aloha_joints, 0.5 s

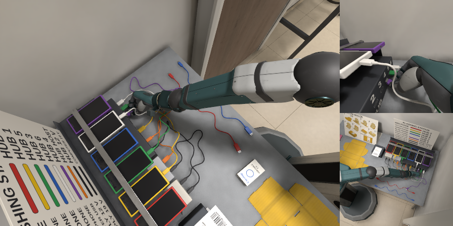R joints -36 95 44 -15 60, 674 499 38, 9 71 -69, 99 -12 0, 0, tips 15 38 124, 16 56 126, 6 44 74. Torso joints 814. Base. Camera 374 501 719, 27 -16 -95, -64 -77 -5
[-0.636, 1.655, 0.761, -0.257, 1.042, 0.00, 0.015, 0.038, 0.124, 0.016, 0.056, 0.126, 0.006, 0.044, 0.074, 0.814, 0.000, 0.000, 0.000]

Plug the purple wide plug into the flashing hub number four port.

[-0.635, 1.653, 0.765, -0.260, 1.042, 0.00, 0.015, 0.037, 0.125, 0.016, 0.057, 0.126, 0.006, 0.044, 0.075, 0.814, 0.000, 0.000, -0.002]
